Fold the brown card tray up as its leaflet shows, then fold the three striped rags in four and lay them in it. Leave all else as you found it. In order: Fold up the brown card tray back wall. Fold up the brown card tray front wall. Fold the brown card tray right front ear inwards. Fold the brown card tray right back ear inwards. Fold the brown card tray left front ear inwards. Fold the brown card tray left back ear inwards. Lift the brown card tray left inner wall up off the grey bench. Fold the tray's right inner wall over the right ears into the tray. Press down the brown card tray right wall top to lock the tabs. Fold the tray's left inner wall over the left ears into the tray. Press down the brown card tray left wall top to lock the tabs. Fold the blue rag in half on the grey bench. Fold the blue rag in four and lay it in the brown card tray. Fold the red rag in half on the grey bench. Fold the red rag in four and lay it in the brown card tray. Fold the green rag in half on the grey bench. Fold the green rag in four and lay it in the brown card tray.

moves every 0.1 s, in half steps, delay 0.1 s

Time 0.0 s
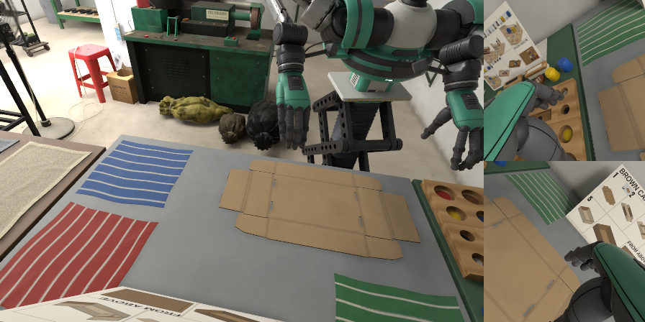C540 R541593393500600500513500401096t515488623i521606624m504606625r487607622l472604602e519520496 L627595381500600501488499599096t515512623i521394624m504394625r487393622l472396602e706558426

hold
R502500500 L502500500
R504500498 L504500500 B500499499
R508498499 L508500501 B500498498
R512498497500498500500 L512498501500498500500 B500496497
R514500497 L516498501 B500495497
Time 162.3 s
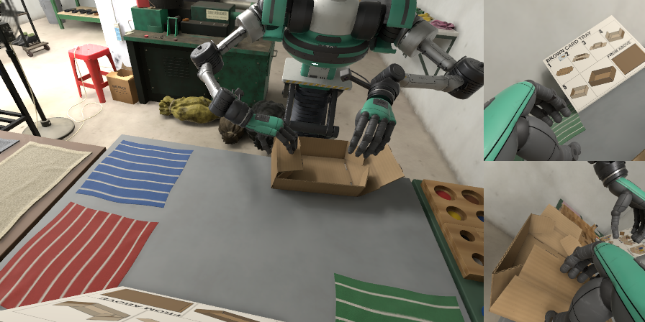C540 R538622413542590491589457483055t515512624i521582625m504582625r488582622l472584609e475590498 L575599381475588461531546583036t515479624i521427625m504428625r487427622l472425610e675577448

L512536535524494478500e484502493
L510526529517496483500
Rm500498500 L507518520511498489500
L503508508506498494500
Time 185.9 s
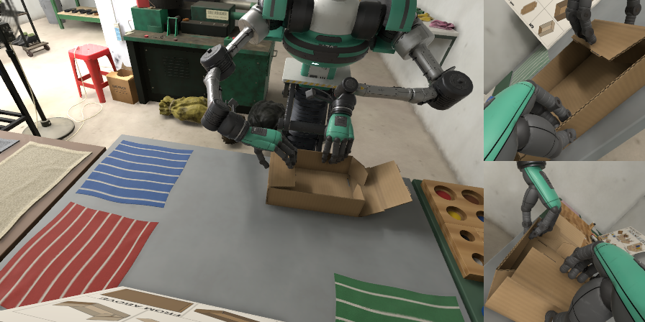C540 R535622396542590493589457486055t515512624i521582626m503581626r488582622l472584609e486587481 L574631411497598480526520595000t517460624i522448625m502450625r488451622l472451609e668587450

Rm501499500 L499514492524500496500
L497514490524500496500t501467482m501509495r500503498
L497514490524498496500
L497514488524498498500
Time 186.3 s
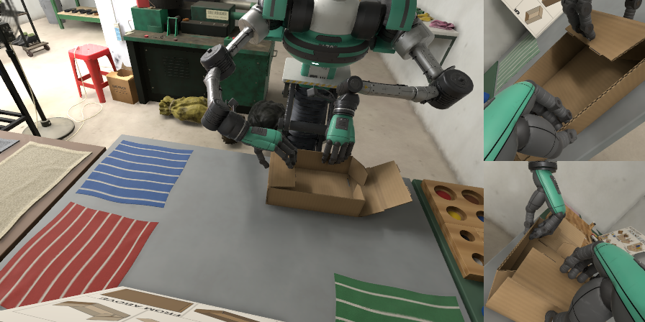C540 R535622396542590493589457486055t515512624i521582626m504581626r488582622l472584609e486587481 L574631410500600498526502596000t517461624i523449624m503451625r488453621l472451609e666585447

L497516490524500498500
L499516490522500495500
Rm500500499 L499516492522500495500
L497516492522500495500
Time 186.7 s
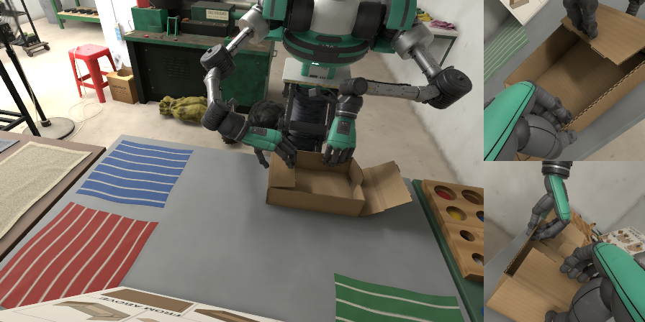C540 R535622396542591493589458486055t515512624i521582626m504582626r488582622l472584609e486587481 L574631409502599513526487596000t517462624i523449624m503451624r487453620l472451609e663584446

L498516494520500495500e485494491
L498516496514500497500
Rm500499501
hold
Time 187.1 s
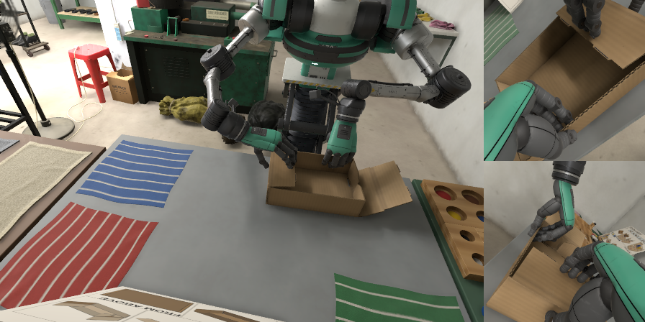C540 R535622396542591493589458486056t515512624i521582626m504582625r488582622l472584609e486587481 L574631408504597523525477594000t517462624i523449624m503451624r487453620l472451609e661583444

hold
R504510496502500506500 Lt500465482r501502500
R506518496503502512500
R506522496503502516500
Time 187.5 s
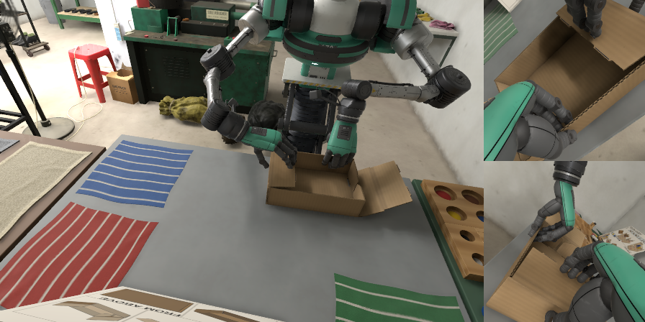C540 R535623396540592494590460486055t515512624i521582626m504581625r488582622l472584609e486586481 L574631408504597523525477594000t517462624i523449624m503451624r488453621l472451609e661583444

R502520498503500518500
R498518498503500518500
R496516498503500516500
R494512498m500501500
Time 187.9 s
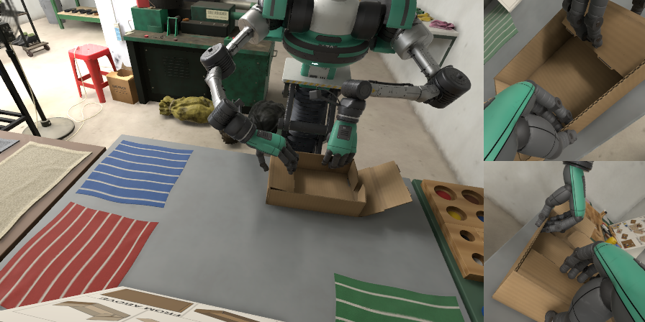C540 R535627396528596495595471485055t515512624i521582626m504581625r488582622l472584609e486585480 L574631408504597523525477594000t517462624i523449624m503451624r488453621l472451609e661583444

R496506498
hold
Rm499499500
hold
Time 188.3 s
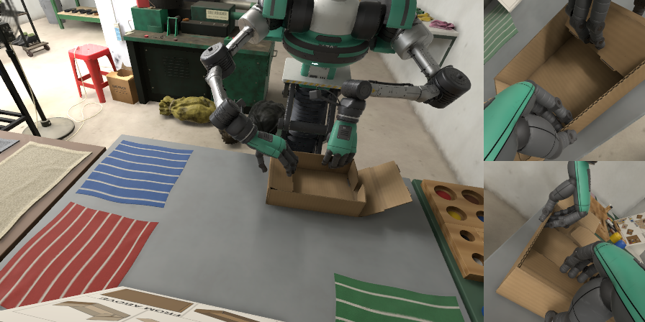C540 R535628396526596495595473485056t515512624i521582626m504583625r488582622l472584609e486585480 L574631408504597523525477594000t517462624i523449624m503451624r488453621l472451609e661583444

hold
R500506498501500508500t500505500i500495500m500500501r500495500l500495500
R502510498503500516500m501500500 Lt499465481m502508496r500503499
R500512498505500518500t500505500i500501500r500495500l500495500
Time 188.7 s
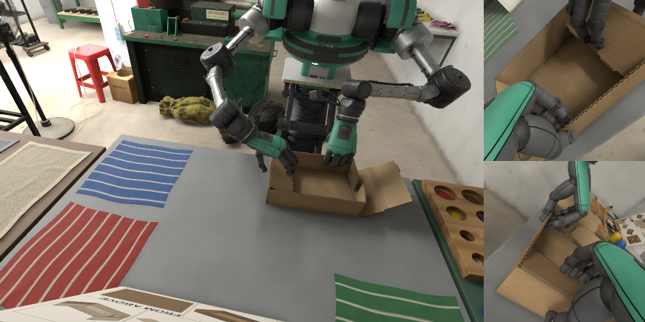C540 R535628396523597496596477485053t515514624i521581626m504583626r488580622l472582609e486584479 L574631408504597523525477594000t517462624i523449624m503451624r488453621l472451609e661583444

R498514498503500516500t500504500r500496500l500496500
R496510498501500510500i500497500m500499500r500498500l500498500 Lm499506497r501503498
Rt500505499i500494499m500498499r500499500
Rr500499500
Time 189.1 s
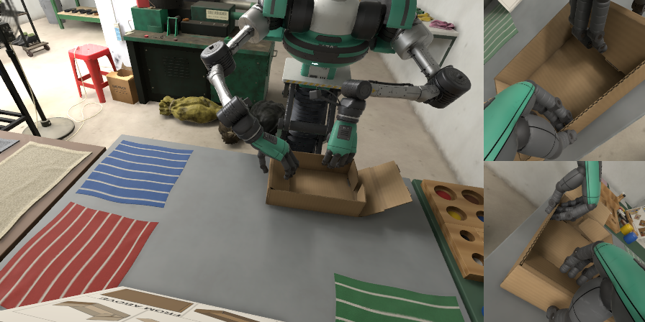C540 R535630396514599497598486485049t515518624i521581626m504582625r488577622l472577609e486583478 L574631408504597523525477594000t517462624i523449624m504450625r488453621l472451609e661583444

Rt500505499i500494499m500497499l500499500 Li497516492m501508496
Ri500494500
Rm500498501
Rm500498501r500499500l500499500 Li499515493
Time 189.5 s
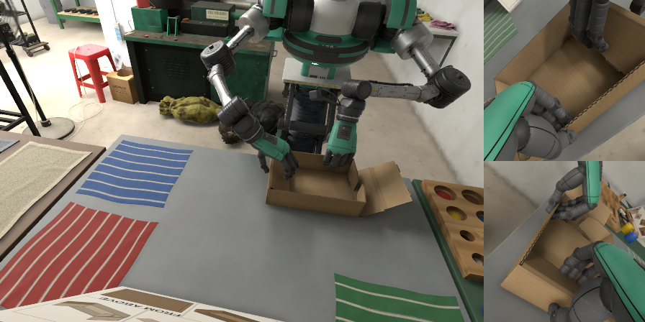C540 R535630396514599497598486484043t516521624i521579625m505580624r488577622l472577609e486583478 L574631408504597523526477594000t516462624i520449624m504450625r488453621l472451609e661583444

Rt500503500i500494499m500498500l500498500
Rt500504500m500497500
Rr500499500 Lt499464481i496516492m500507497r500502499
R498506498502500504500
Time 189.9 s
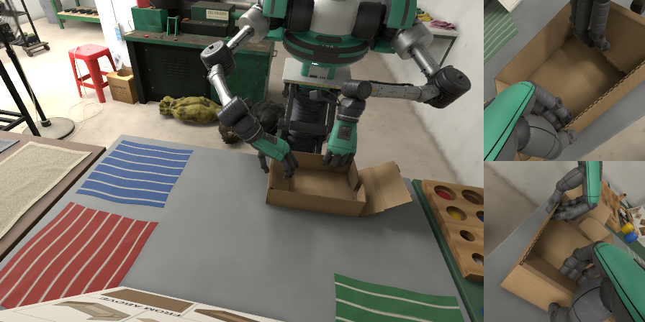C540 R535630396514599497598486484041t516522624i521577625m505579625r488576622l472575609e486583478 L574631408504597523525477594000t517462624i524449624m504451625r488453621l472451609e661583444

R498508498501500508500t500504499i500495500l500499500
R498508498501500508500t500504499m500497499r500499500 Lm501508496r501503499
R498508500501500508500l500498500
R496508500501500508500t500503500i499495500
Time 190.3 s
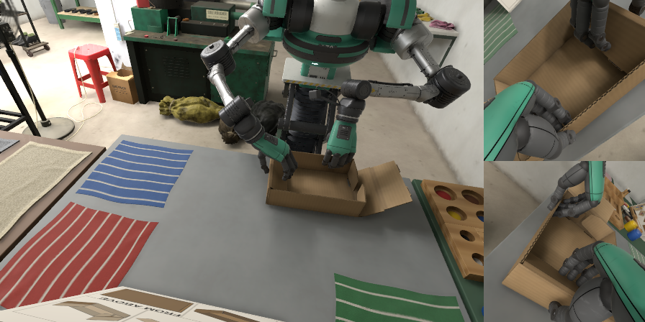C540 R534630396510600498598490484037t516524623i521576625m505577625r488575622l472574609e487582478 L574631408504597523526477594000t515462624i521449624m503450625r488453621l472451609e661583444

R494508500501500508500r500499500
R494506500502500506500m500498500
R494506498502500506500t500502500i500495500l501499500
R494504498502500506500t500502499i500495499m500498500r500499500l501498500
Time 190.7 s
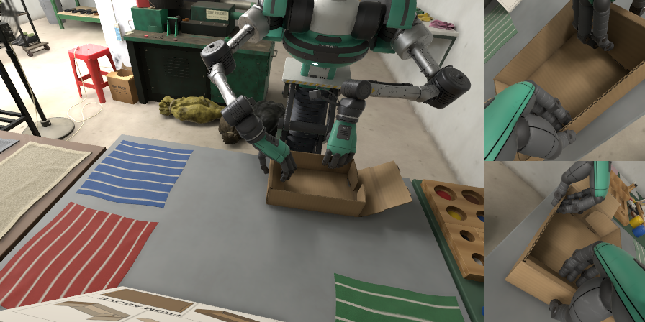C540 R533631396505600499599495484034t516526623i521575626m505576624r488574622l472573609e487582477 L574631408504597523526477594000t515462624i521449624m503450625r488453621l472451609e661583444

R494504498502500506500t500502500i500494499m500498500
R494504500t500502500l500498500
R494502500502500504500r500499500
Rm500498500
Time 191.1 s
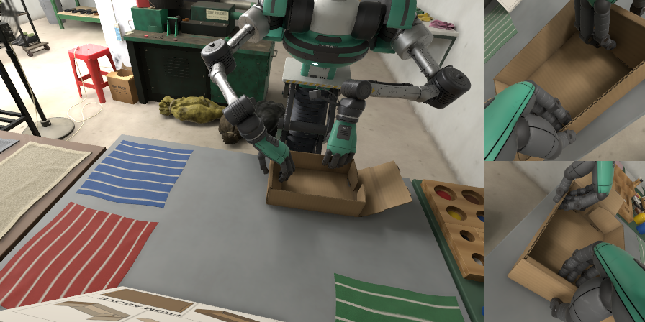C540 R532632397502600500599498484030t516529623i521573625m505574625r488573622l473570609e487581477 L574631408503597523526477594000t515462624i521449624m503450625r488453621l472451609e661583444

R498502498500500502500t500501500i500494499l500499500
R498502498t500501500
Rm500498500r500499500l500499500
Rt500501500l500499500
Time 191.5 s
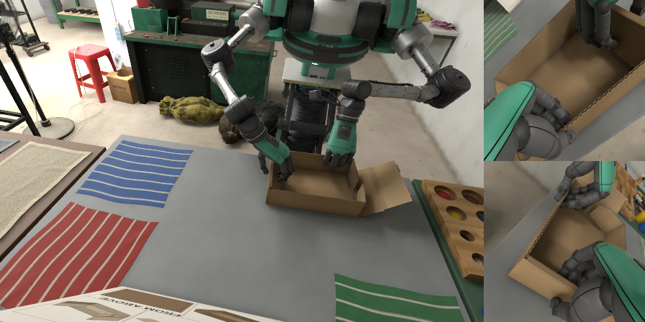C540 R532632397500600500599500484028t516530623i521572625m505573625r488573622l473569609e487581477 L574631408504597523526477594000t515462624i521449624m503450625r488453621l472451609e661583444

Rt500501500i500494500m500498500
Rr500499500l500499500
Rt500501500m500498500 L498500498500500500500
Rt500502500i500494499m500497500l500498500
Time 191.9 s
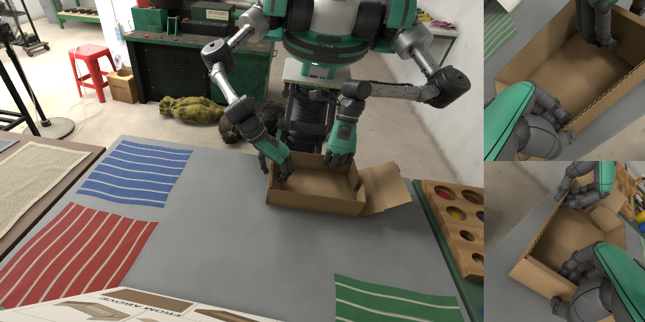C540 R532632397500600500599500484026t516531623i521571626m505572625r488572622l472569609e487581477 L574631408504597523526477594000t515462624i521449624m503450625r488453621l472451609e661583444

Ri500494499r500499500
R500500500t500504499i500494499l500498500 L502502500t499465481m502509495
Rt500506499i500493499m499498500
Rt500507498m500497499r500499500l500499500 L502504500
